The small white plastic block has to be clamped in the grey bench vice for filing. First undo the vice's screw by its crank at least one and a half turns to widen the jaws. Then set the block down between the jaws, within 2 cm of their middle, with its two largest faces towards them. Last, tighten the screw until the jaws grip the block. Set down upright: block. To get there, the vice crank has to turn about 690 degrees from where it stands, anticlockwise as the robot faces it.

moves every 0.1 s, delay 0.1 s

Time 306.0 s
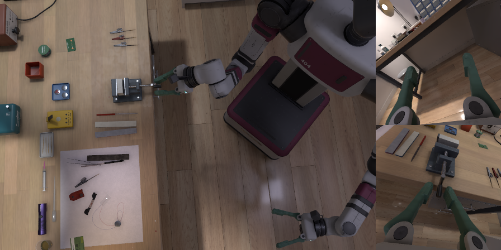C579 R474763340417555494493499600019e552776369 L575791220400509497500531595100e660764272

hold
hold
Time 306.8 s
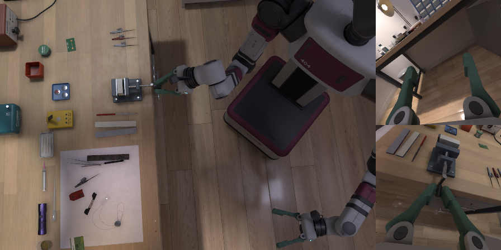C579 R474762338417555494493499600011e552776366 L574791220400509497500531595100e660764272

R501487486
R500481492
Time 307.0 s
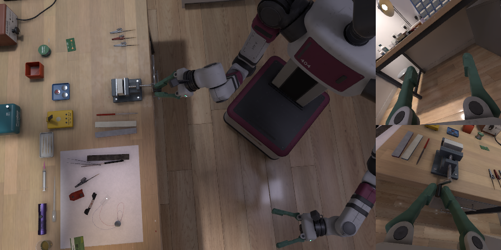C579 R474760335417555495493499600011e551774362 L575791220400509497500531595100e660764272

R500477499
R499477508
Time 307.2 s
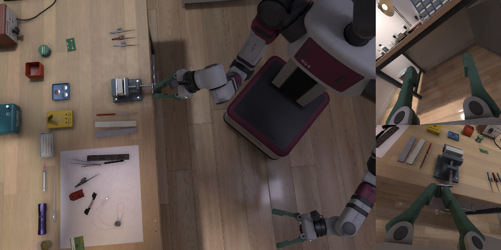C579 R474755334417555494493500600011e548773360 L575791220400509497500531595100e660764272

R498481516
R498489522
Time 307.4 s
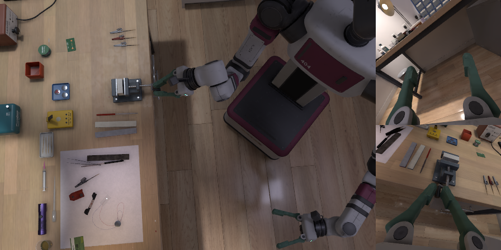C579 R474750336417555493492500600011e543772360 L575791219400509497500531595100e660764272

R497499526
R497509524
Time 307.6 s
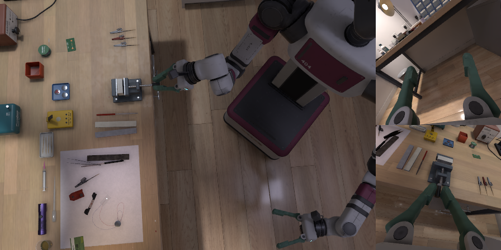C579 R473750341417555494492500600011e540772365 L575791220400509497500531595100e660764272

R497515518
R498519509
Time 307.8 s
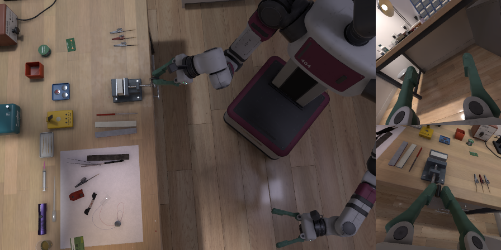C579 R473753345417555494493500600011e541773371 L574791220400509497500531595100e660764272

R499522501
R500523493500500500500
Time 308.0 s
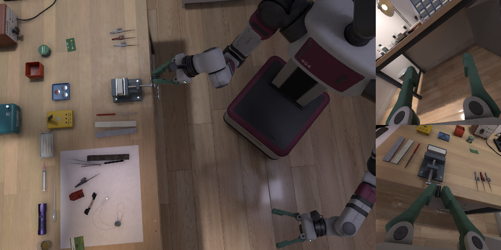C579 R473757346416555494493500600011e545775374 L575791220400509497500531595100e660764271

R501520486
R501513481
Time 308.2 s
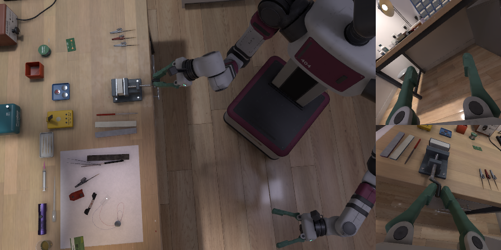C579 R473761343416554494493500600011e549776372 L575791220400509497500531595100e660764271

R501505479
R501496479
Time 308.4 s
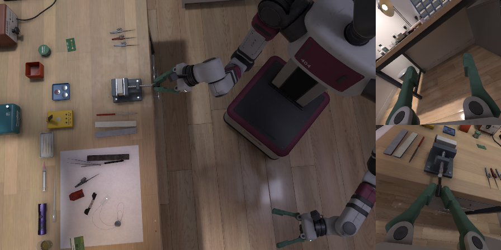C579 R473762339416555494493500600011e551776368 L575791220400509497500531595100e660764271

R500488483
R500481490
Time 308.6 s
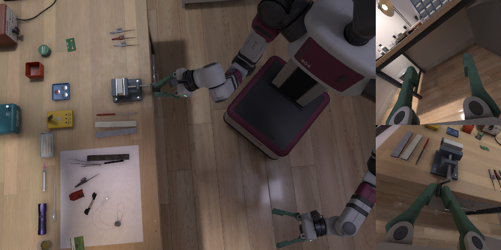C579 R473760335417555494493499600011e551775363 L575791220400509497500531595100e660764272

R500477497
R499477507
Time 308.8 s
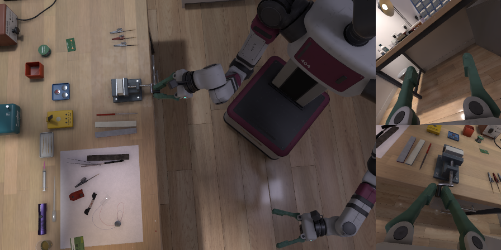C579 R473756334417555494493500600011e547773360 L575791220400509497500531595100e660764272

R498479515
R498488521
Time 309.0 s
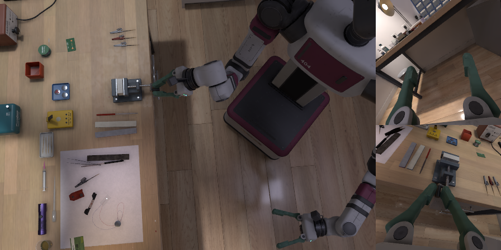C579 R473751336417555494492500600011e542772361 L575791219400509497500531595100e660764272

R497497524
R497506523
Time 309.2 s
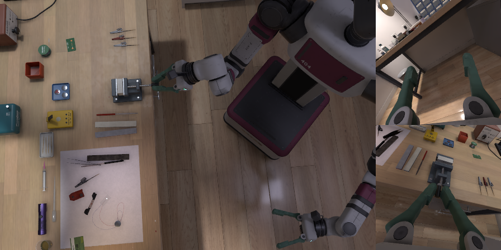C579 R473750341417555494493500600011e539772365 L575791220400509497500531595100e660764272

R497513519
R498519511
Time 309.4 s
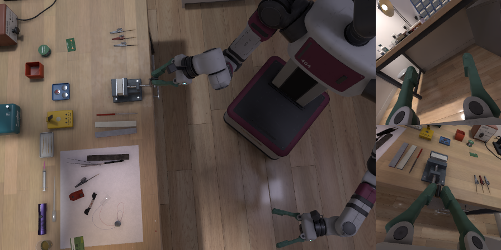C579 R472752345417555494493500600011e540773372 L574791220400509497500531595100e660764272

R499522502
R500523494 L501500500
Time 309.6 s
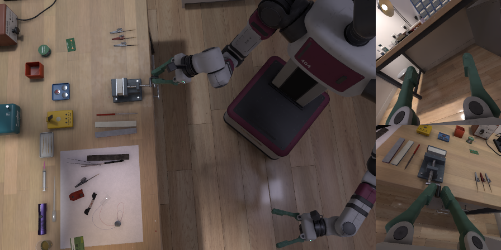C579 R472757346416554494493500600011e543775374 L575791220400509497500531595100e660764272

R501521487
R501514481
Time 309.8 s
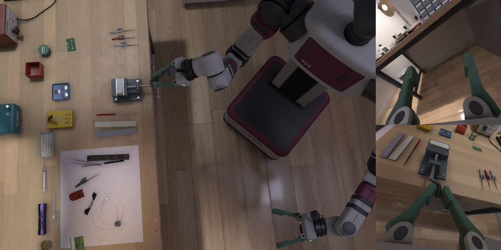C579 R472761344416554494493500600011e548776373 L575791220400509497500531595100e660764272

R501506479
R501496479
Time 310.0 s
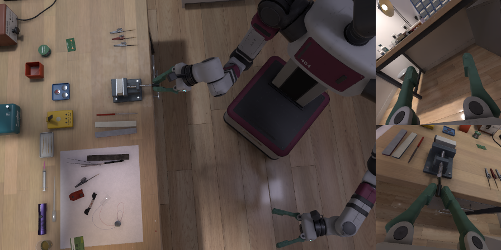C579 R472763339416555495493499600011e550776368 L575791220400509497500531595100e660764272

R501488481
R501482488
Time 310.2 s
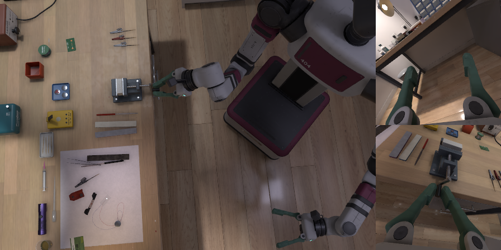C579 R472760335417555495493499600011e550774363 L575791220400509497500531595100e660764272

R500478496 L500500500
R499477506
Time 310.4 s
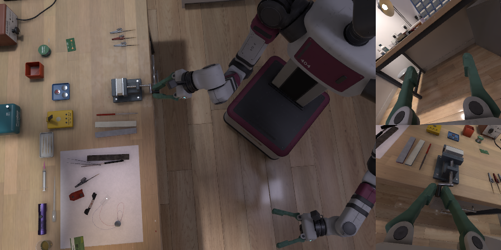C579 R472756334417555494493499600011e547773360 L575791220400509497500531595100e660764272

R498479513
R498487518 L499499501
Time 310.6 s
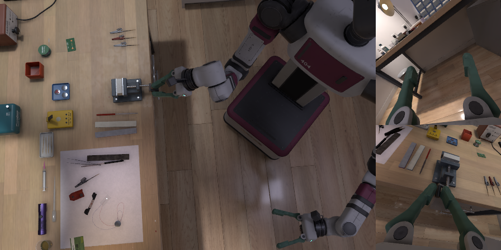C579 R472751336417555494492500600011e542772361 L575791219400509497500531595100e660764272

R498494519
R498499517
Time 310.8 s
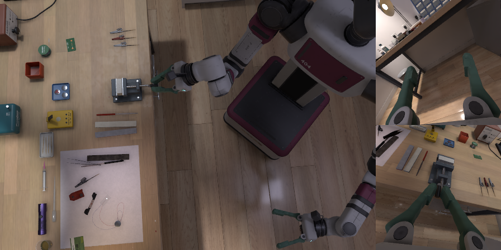C579 R472750339417555494492500600011e539771364 L575791220400509497500531595100e660764272

R498502513
R499504509
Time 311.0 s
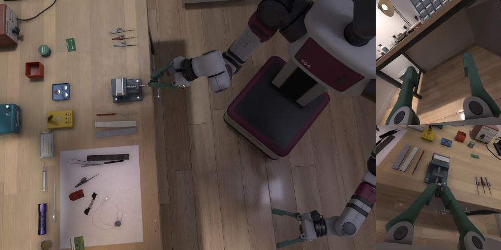C579 R472750342416555494492500600011e538772367 L575791220400509497500531595100e660764272

R499504507
R499504507
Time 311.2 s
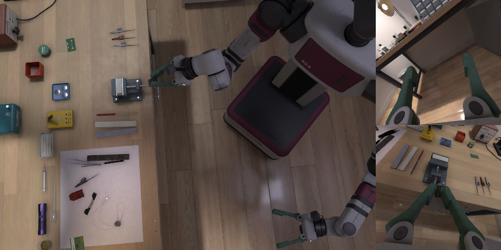C579 R472750342416554493492500600011e538772369 L575791219400509497500531595100e660764272

L499499502
hold
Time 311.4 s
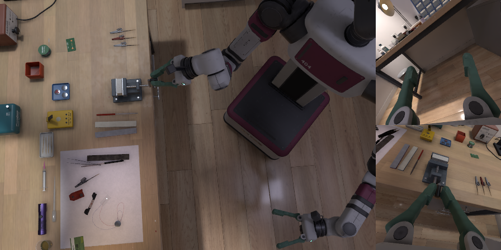C579 R472750342416554493492500600011e538772369 L575791220400509497500531595100e660764272

hold
R499502503501501500517
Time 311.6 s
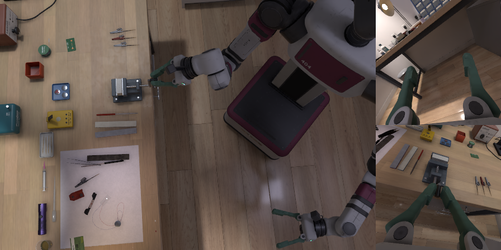C579 R472750342416554493492500600011e538772369 L575791220400509497500531595100e660764272

R500501501
R500500501
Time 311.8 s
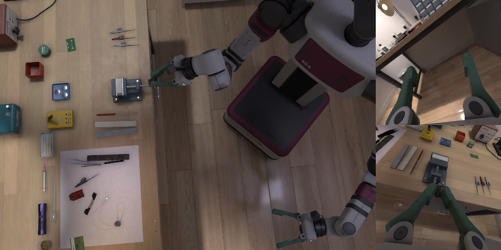C579 R472750342416554494493500600011e539772368 L574791220400509497500531595100e660765272

R502500501500500499540
R508499500500500500540
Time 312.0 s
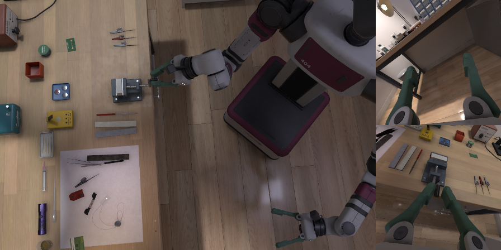C579 R472750343416555494493500600024e539772368 L574791220400509497500531595100e660764272

R516499499500500500536
R525499500
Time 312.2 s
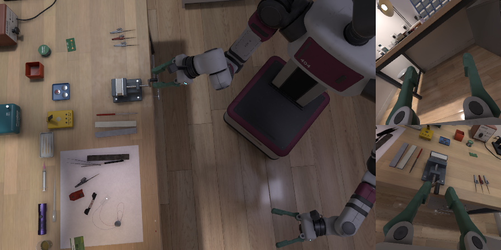C579 R475750343416554494493500600041e542773365 L574791220400509497500531595100e660764272

R529500501
R525501502
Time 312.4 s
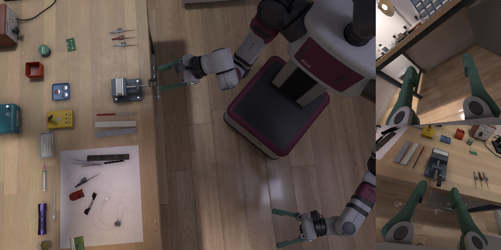C579 R482750343416555494493500600059e551773359 L575791220400509497500531595100e660764272

R518502502
R509502502
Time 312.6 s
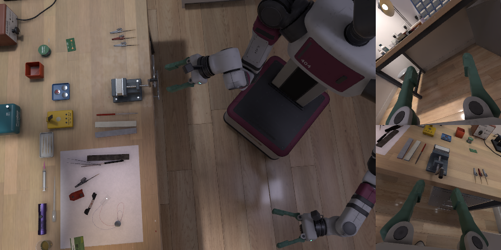C579 R486750343416554494493500600060e557773356 L575791220400509497500531595100e660764272

hold
R500500501
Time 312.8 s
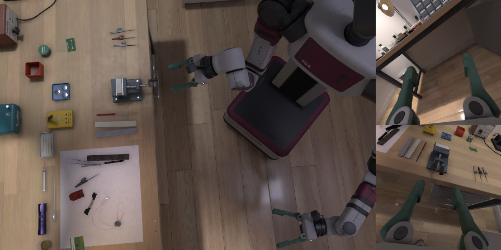C579 R487750343416555494493500600060e559773355 L575791220400509497500531595100e660764272

hold
hold
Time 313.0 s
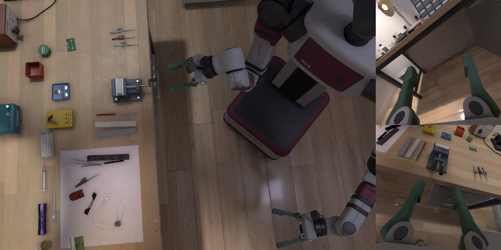C579 R487750344416555494493500600060e559773355 L575791220400509497500531595100e660764272

hold
hold
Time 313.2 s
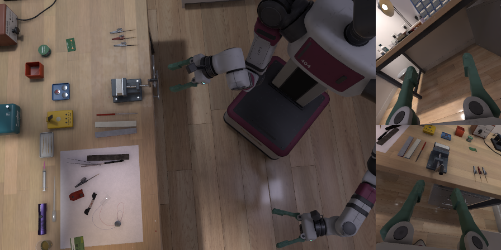C579 R487750343416555494493500600060e559773355 L575791220400509497500531595100e660764272

hold
hold
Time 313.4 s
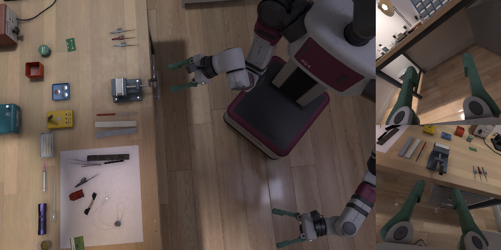C579 R487750343416555494493500600060e559773355 L575791220400509497500531595100e660764272

hold
hold
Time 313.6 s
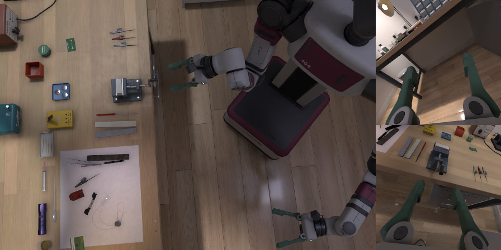C579 R487750343416555494493500600060e559773355 L575791220400509497500531595100e660764272

done
